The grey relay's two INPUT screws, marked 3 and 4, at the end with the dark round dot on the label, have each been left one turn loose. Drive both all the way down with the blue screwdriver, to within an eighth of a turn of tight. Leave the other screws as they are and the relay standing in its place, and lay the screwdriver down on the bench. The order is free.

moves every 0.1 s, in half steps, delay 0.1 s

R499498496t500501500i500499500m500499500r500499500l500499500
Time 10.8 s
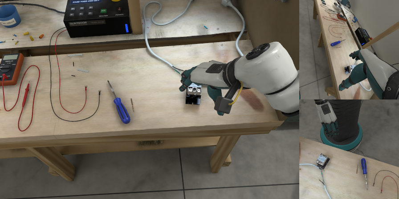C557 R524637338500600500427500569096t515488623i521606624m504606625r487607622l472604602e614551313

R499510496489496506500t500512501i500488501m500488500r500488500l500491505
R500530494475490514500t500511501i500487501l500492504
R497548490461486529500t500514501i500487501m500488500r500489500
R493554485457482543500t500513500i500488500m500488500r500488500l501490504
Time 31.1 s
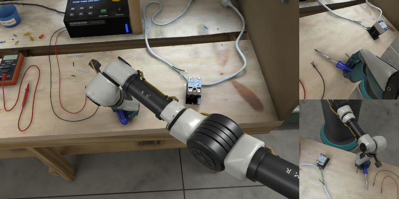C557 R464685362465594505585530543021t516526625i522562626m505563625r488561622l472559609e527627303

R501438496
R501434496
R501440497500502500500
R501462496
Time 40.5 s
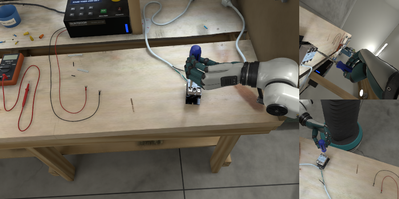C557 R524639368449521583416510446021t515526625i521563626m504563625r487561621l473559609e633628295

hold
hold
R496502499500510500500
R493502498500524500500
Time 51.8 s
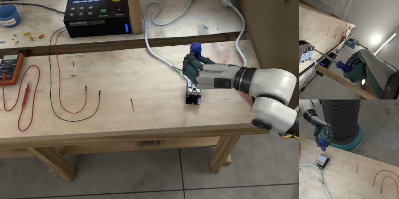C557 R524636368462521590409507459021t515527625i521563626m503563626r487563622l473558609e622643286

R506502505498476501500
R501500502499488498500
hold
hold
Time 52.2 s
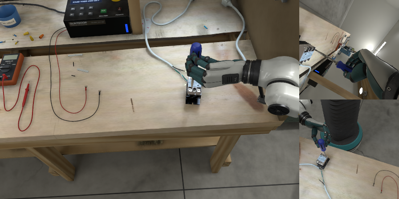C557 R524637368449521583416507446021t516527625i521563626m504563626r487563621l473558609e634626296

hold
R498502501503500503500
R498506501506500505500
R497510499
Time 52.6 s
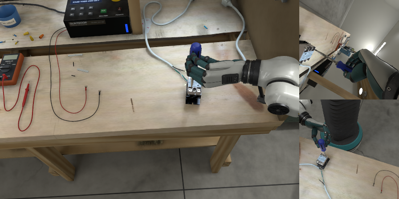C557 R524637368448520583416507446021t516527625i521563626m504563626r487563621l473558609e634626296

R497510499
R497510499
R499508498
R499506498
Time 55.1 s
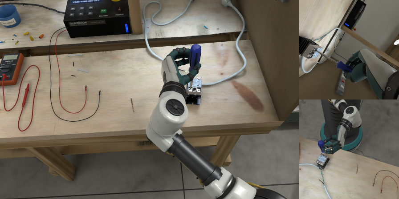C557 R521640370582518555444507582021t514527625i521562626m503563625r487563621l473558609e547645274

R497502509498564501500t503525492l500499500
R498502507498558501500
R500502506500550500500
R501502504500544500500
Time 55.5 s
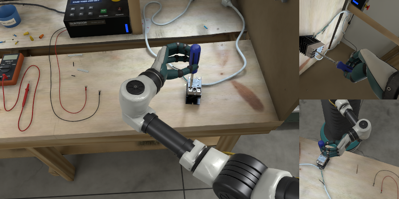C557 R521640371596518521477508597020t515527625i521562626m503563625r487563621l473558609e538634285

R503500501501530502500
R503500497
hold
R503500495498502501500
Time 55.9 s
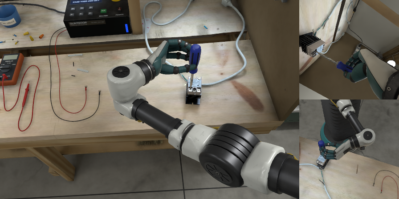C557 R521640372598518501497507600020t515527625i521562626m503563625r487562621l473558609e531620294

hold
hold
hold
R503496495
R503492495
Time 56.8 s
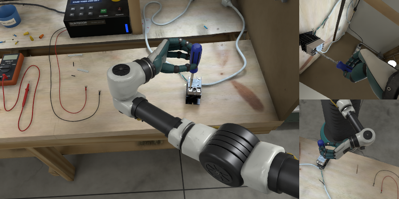C557 R522638372598518501498508600020t516527625i521562626m503563625r487562621l473557609e532621294

R506492486500458500500
R508490485502450499500
R510492484502446499500
R512492484502442499500
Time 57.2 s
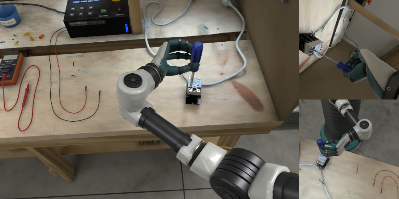C557 R522637371595519524474508596020t516527625i521562626m503563625r488563622l473558609e539636284

R514494483500436500500
R517496482502428499500
R522496483502424499500
R524494484502420499500
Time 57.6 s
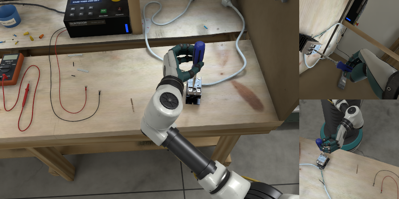C557 R524637370577519560438508578020t516527625i521562626m503563625r488563622l473558609e552649269

R523492486502422499500
R524494488502424499500
R522494491503428501500
R521494493501432502500
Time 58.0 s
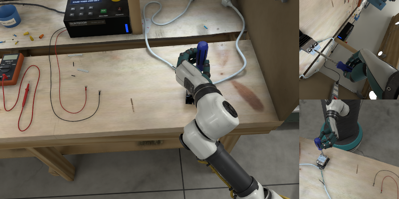C557 R527637369538519591408508537020t516527625i521562626m503563625r488563622l473558609e572658261

R517496495500438500500
R515498495499442498500
R516500497500446500500
R516500499498448501500
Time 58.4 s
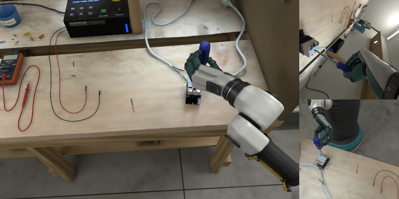C557 R529636368498518598400507497020t516527625i521562626m503563625r488563622l473558609e603655271

R516502499498448501500
R511502501497460499500t498524491r500497499l500498499
R504502501
hold
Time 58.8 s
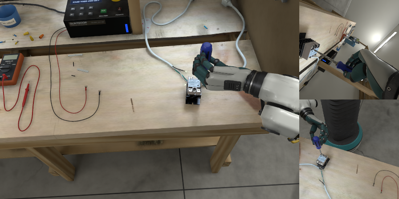C557 R531637367467518592407507465020t516527625i521562626m503563625r488563622l473557609e633634287

R496500499
R496498499502500499500
hold
hold
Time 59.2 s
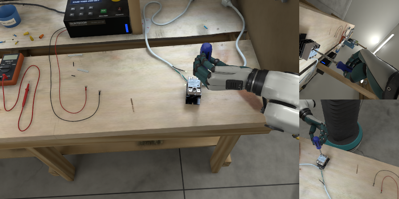C557 R531637367465519592407507463020t516527624i521562626m503563625r488562622l473557609e635633288

R497504499501500502500
R497508497502500506500
R495510497
R497508499
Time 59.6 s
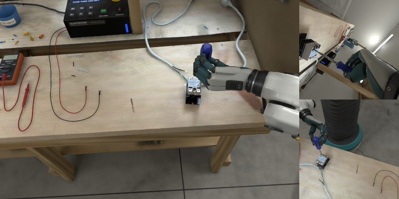C557 R531638367464517592407506463020t516527624i521562626m503563625r488562622l473557609e634634287

R498508501
R500510500
hold
hold
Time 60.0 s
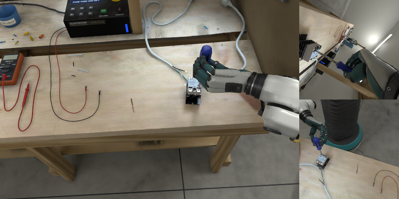C557 R531640367464516592407505463020t515527624i521562626m503563625r488562622l473558609e633636285

hold
R498504501
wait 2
R496504499499514498500t498524492m501495498l502498499
R492504501499530498500
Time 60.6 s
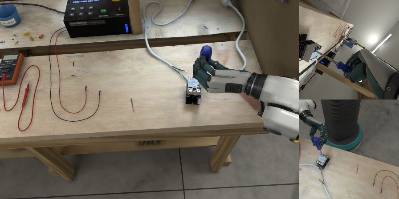C557 R531640367464516592407505463020t515527624i521562626m503563625r488562622l472558609e633636285

R487504500500548500500
R485504500500556500500
R485504500499564498500
R484504503497568499500
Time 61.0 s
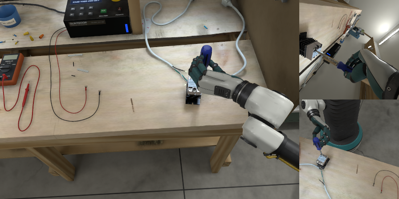C557 R530640367492515599400504492020t514527624i521562626m504563625r488562622l473558608e614652273

R484504503497570499500
R485504505497572499500
R485504505499574498500
R483504507499576498500t500524492l501499500
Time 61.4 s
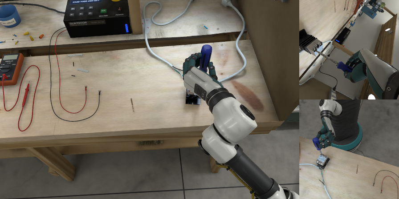C557 R529640368536516592407505535020t514527624i521562626m504563625r488562622l473558608e582659260

R485504507499576498500
R486502509500574500500
R488502510500574500500
R491502511500574500500t502524492l500499499
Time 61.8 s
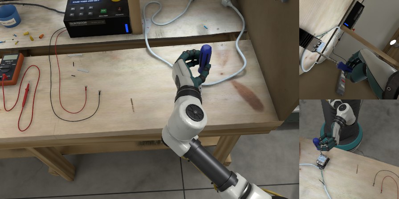C557 R528640369574516565434505575020t513527624i521562626m504563625r488563622l474558609e561654265

R494502513500572500500
R495502512500568500500
R497502509500564500500
R501502508498556501500
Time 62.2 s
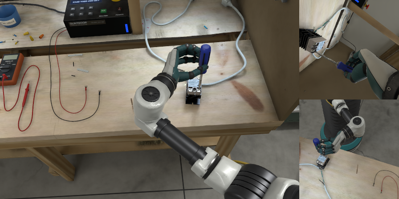C557 R528640370595515526473505596020t513527624i521562626m504563625r488563622l474559608e546642280

R502500506499548503500
R502500506499542503500t504524492i500488496l499499500
R503500503501536502500
R503500501500530500500
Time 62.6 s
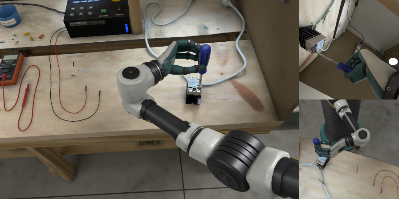C557 R528640371599516493506505600020t513527624i522562626m504563625r488563622l473559608e534622295

R504498499500520500500
R503492497
R503486495
R501480496501500502500
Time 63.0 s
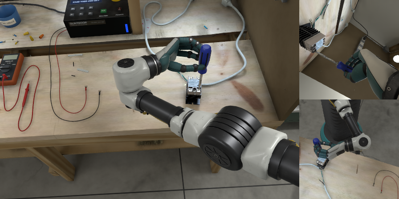C557 R528640371598515485514506599020t515527624i522562626m504563625r488563622l473559608e531613299

R498480494501490502500
R499488492501478502500
R500494487500466500500
R500492487502460499500
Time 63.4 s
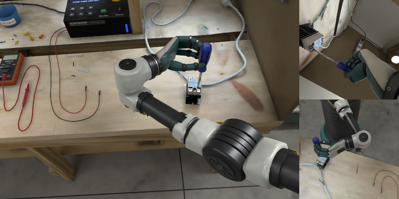C557 R528638371598517493506506600020t515527624i522562626m504563625r488563622l473558608e534620296

R500490485502454499500
R501490485502452499500
R503494484499444498500
R505494484501436497500t503524492r500496499l500498500
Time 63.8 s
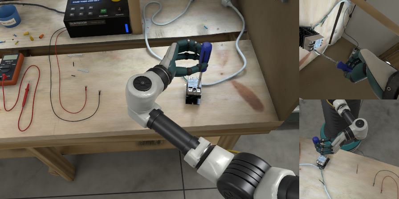C557 R528637370596517523476505597020t515527624i522562626m504563625r488563622l473558608e542637284

R507496483502426499500
R508496481500416500500
R511496482500412500500
R514494483502414499500t501524492m500495499l501499500
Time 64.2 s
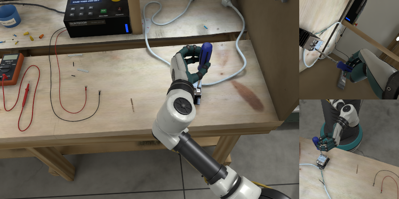C557 R528638369573517566433506574020t516527624i522562626m504563625r488562622l473557608e555651268

R515492487503420501500
R513492489503424501500
R514494491503426501500
R513496494500430500500
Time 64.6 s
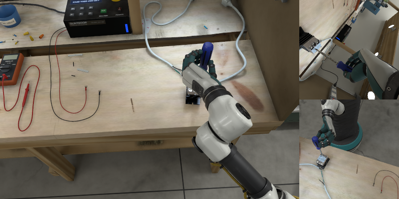C557 R530637368525516596403505524020t516527624i522562626m504563626r488562622l474556609e585659261

R511496496500434500500
R510498497500438500500
R510500499500442500500
R510500499497448499500
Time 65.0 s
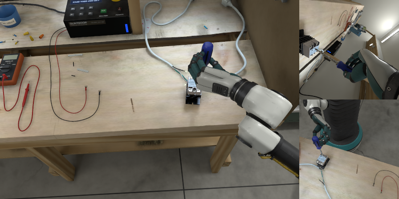C557 R530637367489515598401505488020t516527624i522562626m504563626r488562622l474556609e610653272

R509500501497454499500
R503502501497470499500
R499502503
R496500499500498500500
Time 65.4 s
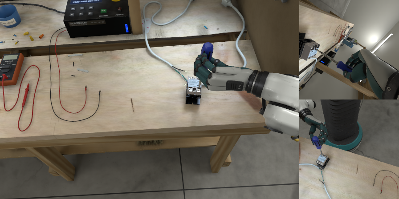C557 R531637367464517592407505463020t516527624i522562626m504563626r488562622l474556609e634634287

Rt500524492m500495498
hold
hold
hold
R498498501
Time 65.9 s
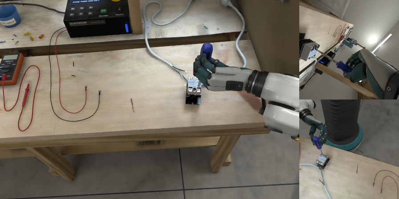C557 R531638367464516592407505463020t516527624i522562626m504563625r488562622l474556609e634634287

hold
R496500501
hold
hold
hold
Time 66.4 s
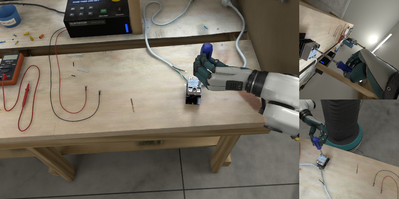C557 R531638368464516592407505463020t516527624i522562626m504563625r488562622l474556609e634634287

R497498497503500497500
R496500495507500496500t499524493
R496504493
R496508495
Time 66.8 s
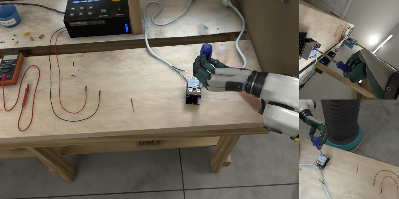C557 R531638367464515592407507463020t516527624i522562626m504563625r488562622l474556609e634635286

R497510499
R500510500
hold
hold
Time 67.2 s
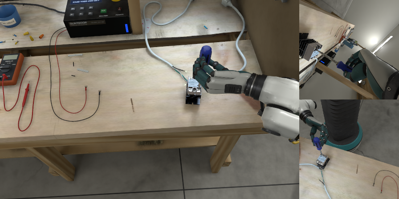C557 R531640367464514592408508463020t515527625i522562626m504563625r488562622l474557609e633636285

hold
hold
R496502499499514498500
R491502499499530498500
R487502498499548498500
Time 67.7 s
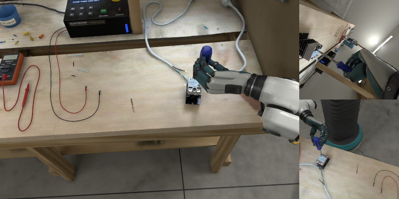C557 R531640367466514593407508464020t515527625i522562626m504563625r488562622l474556609e632638284

R485502499499556498500
R484502501500564500500
R484504503500568500500
R484504503498572501500
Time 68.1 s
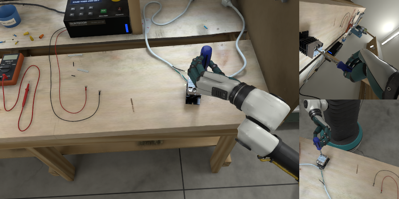C557 R530640367503514599400508502020t515527625i522562626m504563625r487562622l474556609e597658264

R484504503497572499500
R485504505497572499500
R485504507499572498500
R486504509500574500500
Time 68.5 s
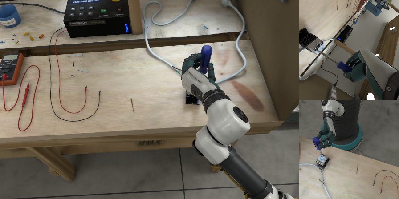C557 R529640368541514590409508541020t515527625i522562626m504563625r487562622l474557609e576658259

R486504509500574500500
R488502510500574500500
R491502511500574500500
R491502511500574500500
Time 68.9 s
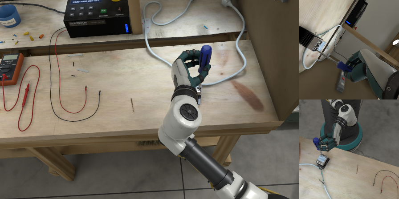C557 R528640369581514556442508581020t514527625i522562626m504563625r487562622l474557609e553649271

R493502511500570500500
R497502509498564501500
R501502508498554501500t502524492i499488496r501496499l500498499
R502500506498546501500
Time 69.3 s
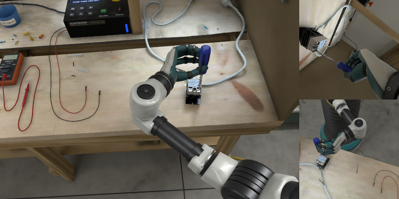C557 R528640370597514521478507597020t514527625i522562626m504563625r487562622l474557609e542638283

R501502504500542500500
R501502504501536502500
R503500503501530502500
R504496499501520502500
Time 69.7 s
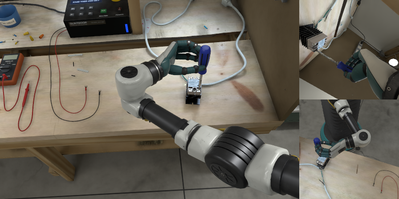C557 R528640371599514491508508599020t514527625i521562626m504563625r488562622l473557608e532618297

R503492497
R503486495
R501480496
R501480496500492500500
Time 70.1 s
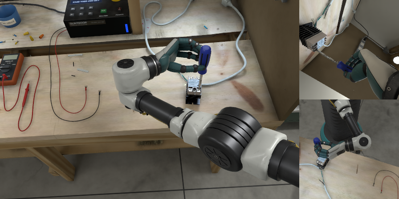C557 R528640371598514485514508599020t515527625i521562626m504563625r488561622l474557608e531614299

R499486492500482500500t501524492r500496499l499499500
R498492488500470500500
R500492485500460500500
R502492487500454500500
